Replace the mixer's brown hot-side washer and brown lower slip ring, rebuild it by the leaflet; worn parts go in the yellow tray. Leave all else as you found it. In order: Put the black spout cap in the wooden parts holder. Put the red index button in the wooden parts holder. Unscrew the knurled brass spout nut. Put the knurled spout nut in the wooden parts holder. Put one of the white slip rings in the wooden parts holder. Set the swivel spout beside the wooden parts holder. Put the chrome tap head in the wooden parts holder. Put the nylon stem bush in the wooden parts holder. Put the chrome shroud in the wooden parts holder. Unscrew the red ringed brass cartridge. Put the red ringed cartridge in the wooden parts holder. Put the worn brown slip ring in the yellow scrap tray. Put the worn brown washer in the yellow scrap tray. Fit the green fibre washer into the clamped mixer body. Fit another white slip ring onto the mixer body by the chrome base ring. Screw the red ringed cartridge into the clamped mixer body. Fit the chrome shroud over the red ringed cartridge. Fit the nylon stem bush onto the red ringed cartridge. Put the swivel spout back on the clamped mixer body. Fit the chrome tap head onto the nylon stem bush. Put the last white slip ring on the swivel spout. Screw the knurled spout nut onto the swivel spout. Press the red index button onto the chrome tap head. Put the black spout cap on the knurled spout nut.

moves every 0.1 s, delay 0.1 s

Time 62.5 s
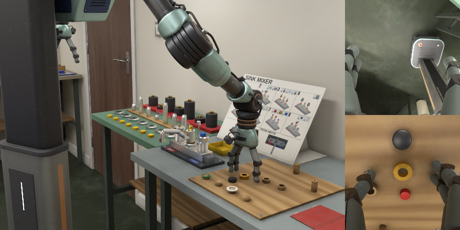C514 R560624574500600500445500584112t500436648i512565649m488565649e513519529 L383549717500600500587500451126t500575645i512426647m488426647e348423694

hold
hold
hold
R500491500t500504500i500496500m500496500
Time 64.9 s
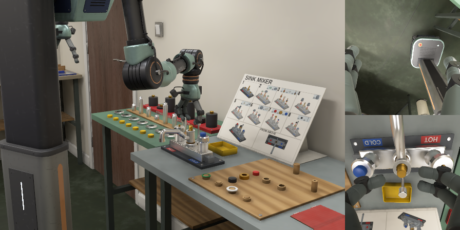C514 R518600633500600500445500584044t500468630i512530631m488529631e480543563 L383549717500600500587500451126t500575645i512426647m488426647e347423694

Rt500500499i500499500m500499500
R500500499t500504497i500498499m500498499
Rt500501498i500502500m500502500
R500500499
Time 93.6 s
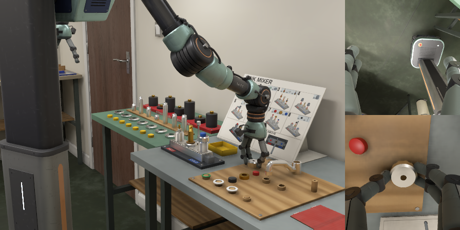C514 R572625600500600500445500584033t500474645i512524647m488525646e516529557 L383549717500600500587500451126t500575645i512426647m488426647e347423694

hold
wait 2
R498499500
hold
hold
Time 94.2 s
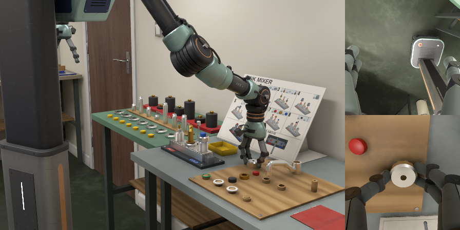C514 R571625600500600500445500584033t500474645i512524647m488525646e516529557 L383549717500600500587500451126t500575645i512426647m488426647e347423694

hold
Rt500507499i500494499m500495499
R500499499t500499500i500499500m500499500
Rt500499500i500501500m500502500
R499497499t500498500i500503500m500503500
R499489499t500497500i500504500m500504500
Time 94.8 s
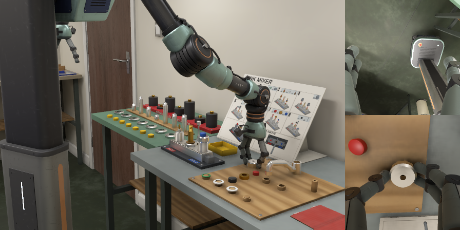C514 R571625600500600500445500584037t500472646i512526647m488526647e516529556 L383549717500600500587500451126t500575645i512426647m488426647e347423694

R498480500t500495500i500506500m500505500
R495469503t500496500i500504500
R489460507
R478459515
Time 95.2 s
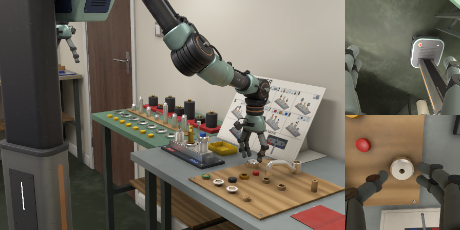C514 R570615601500600500445500584046t500468646i512531647m488531647e517526548 L383549717500600500587500451126t500575645i512426647m488426647e347423694

R469463523
R463469528
R460474531
R459477533
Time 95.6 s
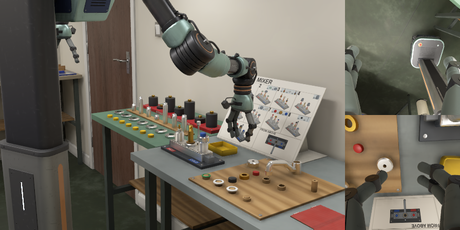C514 R557601611501600500445500584047t500467646i512531647m488531647e513528546 L383549717500600500587500451126t500575645i512426647m488426647e347423694

R458480533
R457482533
R457485533
R457487534
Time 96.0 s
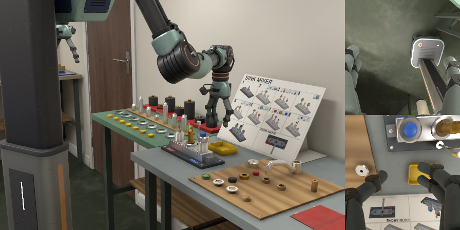C514 R539593625500600500445500584047t500467646i512531647m488531647e501537556 L383549717500600500587500451126t500575645i512426647m488426647e347423694

R456491534
R456497534
R458504532
R462513529
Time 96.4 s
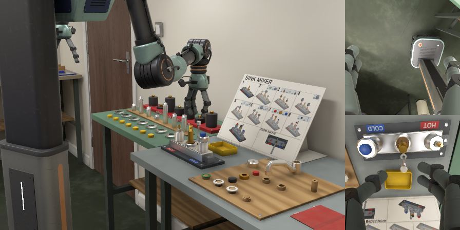C514 R521590640500600500445500584047t500467646i512531647m488531647e481543572 L383549717500600500587500451126t500575645i512426647m488426647e347423694

R468522524
R482529514
R492532506
R499527500
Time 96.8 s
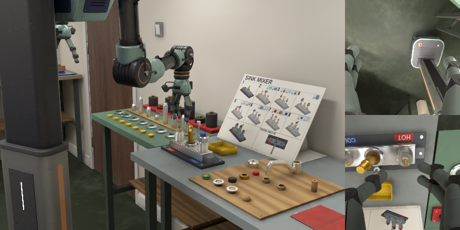C514 R509601649500600500445500584047t500467646i512531647m488531647e470543579 L382549717500600500587500451126t500575645i512426647m488426647e347423694

R501519498
R501510498
hold
hold
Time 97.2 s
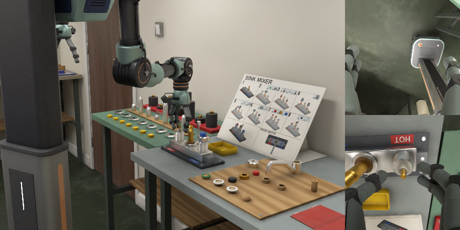C514 R509608649500600500445500584047t500467646i512531647m488531647e471543579 L383549717500600500587500451126t500575645i512426647m488426647e347423694

hold
hold
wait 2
R501499498
hold
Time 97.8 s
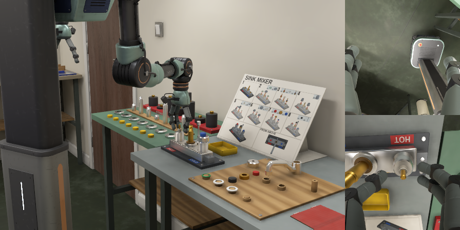C514 R509608649500600500445500584047t500467646i512531647m488531647e471543579 L383549717500600500587500451126t500575645i512426647m488426647e347423694

hold
hold
Rt500505500i500494500m500495500
hold
Rt500505500i500494500m500495500
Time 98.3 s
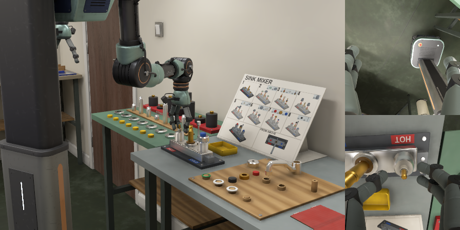C514 R510608649500600500445500584040t500471646i512527647m488528647e471543579 L383549717500600500587500451126t500575645i512426647m488426647e347423694

Rt500506500i500494500m500495500
Rt500506500i500494500m500495500
Rt500506500i500494500m500495500
Rt500506500i500494500m500495500
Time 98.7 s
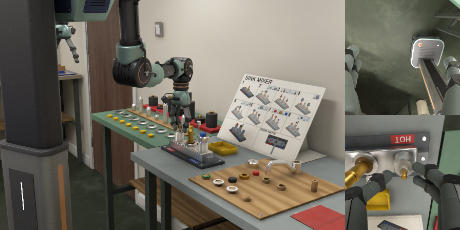C514 R510608649500600500445500584027t500478646i512521647m488523647e471543579 L383549717500600500587500451126t500575645i512426647m488426647e347423694

Rt500506500i500494500m500495500
Rt500506500i500494500m500495500
Rt500506500i500494500m500495500
Rt500506500i500494500m500495500
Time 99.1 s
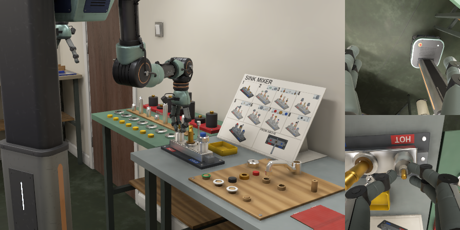C514 R510608649500600500445500584014t500485646i512514647m488517647e471543579 L383549717500600500587500451126t500575645i512426647m488426647e347423694

Rt500506500i500499499m500495500
Rt500506500m500495500
Rt500500499m500495500
Rt500499499m500495500
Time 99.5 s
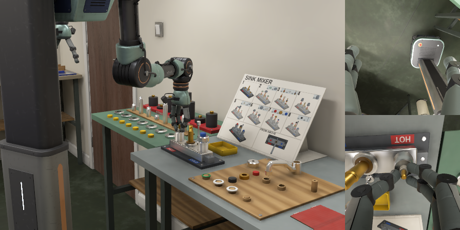C514 R510608649500600500445500584007t500489646i512515647m488511647e471543579 L383549717500600500587500451126t500575645i512426647m488426647e347423694

Rm500495500
Ri500499500m500494500
Rt500503499i500498499m500499499
Rt500504499i500497499m500500499
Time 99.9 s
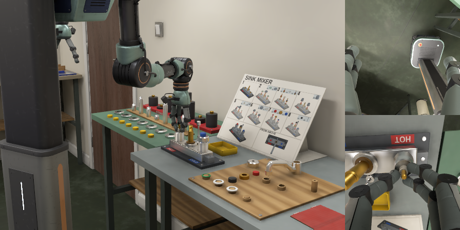C514 R510608649500600500445500584005t500488645i512515647m488506647e471543579 L383549717500600500587500451126t500575645i512426647m488426647e347423694

Ri500496499m500500499
R500497499
R500492499
R500486499
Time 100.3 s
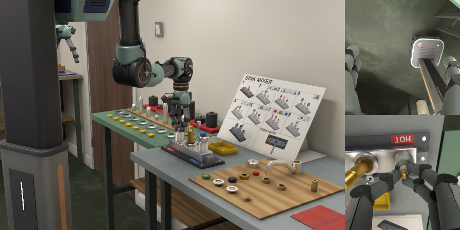C514 R510606649500600500445500584004t500489645i512514647m488506646e471543579 L383549717500600500587500451126t500575645i512426647m488426647e347423694

R500480499
R501476498
R502475496
R509477489
